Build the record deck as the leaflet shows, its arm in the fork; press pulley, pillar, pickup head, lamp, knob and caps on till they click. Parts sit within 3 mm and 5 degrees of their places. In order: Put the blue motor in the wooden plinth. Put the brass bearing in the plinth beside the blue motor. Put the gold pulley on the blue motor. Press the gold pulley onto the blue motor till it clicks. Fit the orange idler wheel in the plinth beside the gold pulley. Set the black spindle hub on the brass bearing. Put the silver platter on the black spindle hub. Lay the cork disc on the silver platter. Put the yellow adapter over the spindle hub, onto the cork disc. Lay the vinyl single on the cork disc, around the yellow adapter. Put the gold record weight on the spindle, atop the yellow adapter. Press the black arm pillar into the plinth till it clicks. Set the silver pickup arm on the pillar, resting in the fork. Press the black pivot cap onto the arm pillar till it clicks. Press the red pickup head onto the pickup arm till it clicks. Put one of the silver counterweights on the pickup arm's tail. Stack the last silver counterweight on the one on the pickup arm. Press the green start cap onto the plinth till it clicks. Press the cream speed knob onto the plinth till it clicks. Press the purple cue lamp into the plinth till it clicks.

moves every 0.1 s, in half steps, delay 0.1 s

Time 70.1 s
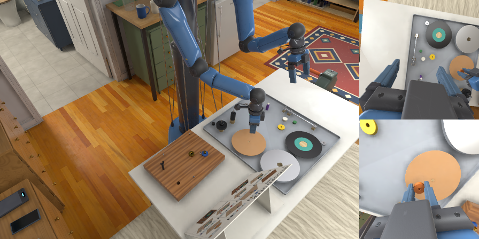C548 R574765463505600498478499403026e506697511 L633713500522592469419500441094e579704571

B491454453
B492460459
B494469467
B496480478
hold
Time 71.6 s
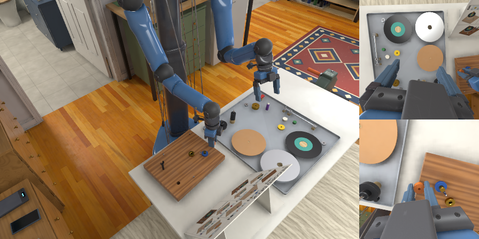C548 R526765446505600498461500408026e469697505 L590713471517592465410500457094e552704551

R490460493500496500500
R469462478500486500500
R448476463500476500500
R439490457500472500500
R444502458502472501500
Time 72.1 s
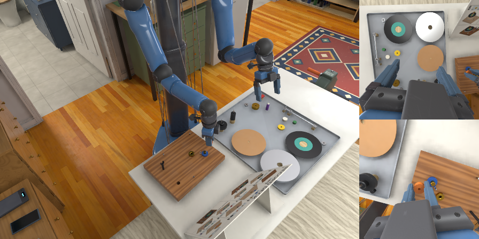C548 R520758441505600498470500405026e466697504 L590713472517592465410500457094e552704551

R464520472502482501500
R486532488
R497524500
hold
hold
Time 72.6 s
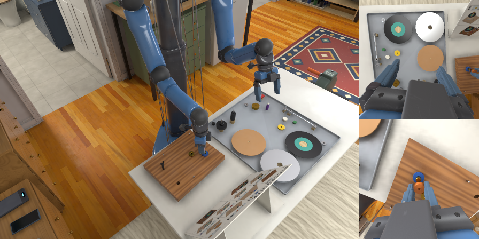C548 R512762435505600500483501401026e464697501 L591713471517592466410500457094e552704551

hold
hold
hold
R498500499
R495498497
R492498497
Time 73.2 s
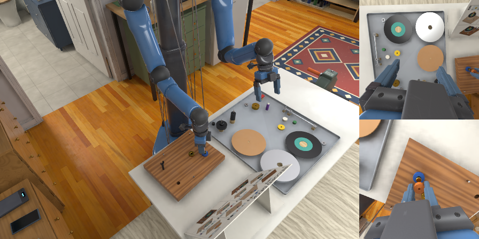C548 R512762435505600499483500401026e464697502 L591713471517592466410500457094e552704551

R492498497
R494502498
R497506500
R500510500
R500510500
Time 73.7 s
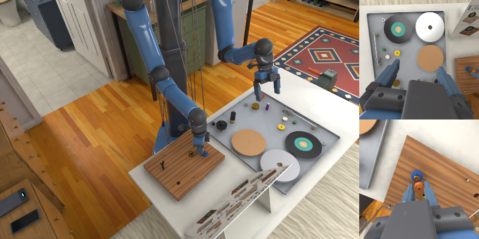C548 R510763435505600499483500401026e463697502 L590713471517592465410500457094e552704551

R500510500
R500510500
R500510500
R500514500
R502518501
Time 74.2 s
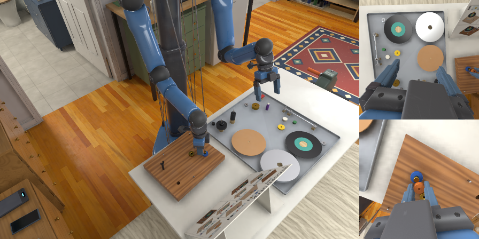C548 R510765435505600499483500401026e464697501 L590713472517592465410500457094e552704551

R500500500
hold
hold
hold
hold
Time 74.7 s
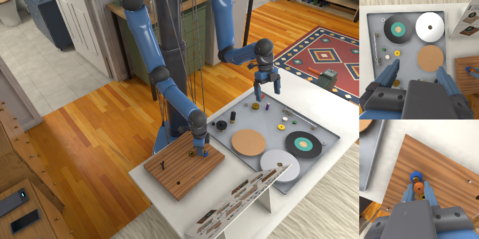C548 R510765434505600500483501401026e463697501 L591713471517592466410500457094e552704551

hold
R500502500
R500506500
R500510500
R499516502
R499520502
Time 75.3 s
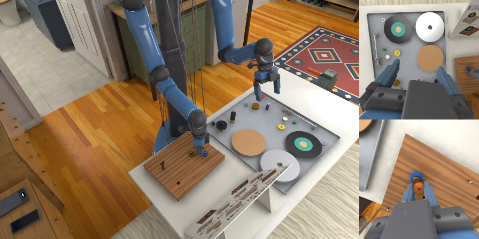C548 R510765434505600499483500401026e464697501 L590713472517592465410500457094e552704551

R499524502
R502514501
hold
hold
hold
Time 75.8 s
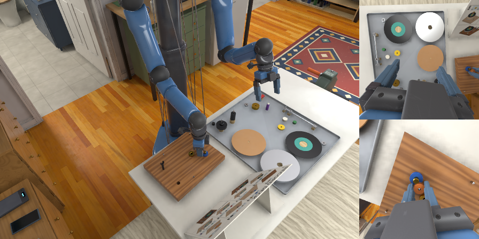C548 R510767435505600499483500401026e464697501 L590713472517592465410500457094e552704551

hold
R500504503500500500500
R499500502
hold
hold
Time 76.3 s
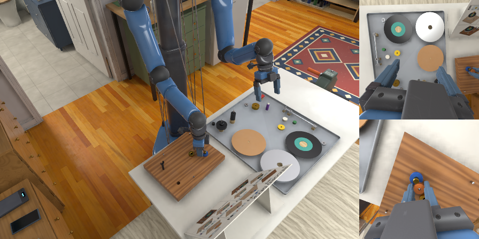C548 R510767435505600499483500401026e463697501 L591713471517592466410500457094e552704551

hold
R500498503500500500540
R500498503500500500540
R500498503500500500540
R500496500500500500540
